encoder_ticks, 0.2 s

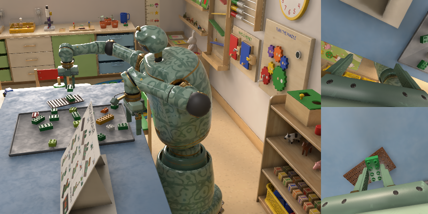R joints 125 73 -99 95 -124 118 86, 525 -452 80, 0 1 -100, -97 24 0, 31. L joints 163 70 -118 131 158 -119 98, 393 299 163, 0 0 -100, 0 -100 0, 110. Torso joints 153. Base. Camera 819 1597 893, -35 -83 -43, -92 39 0
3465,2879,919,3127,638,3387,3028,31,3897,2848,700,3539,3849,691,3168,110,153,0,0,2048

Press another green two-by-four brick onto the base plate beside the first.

3464,2813,899,3062,670,3348,2945,0,3899,2848,700,3539,3850,691,3169,110,152,0,0,2048
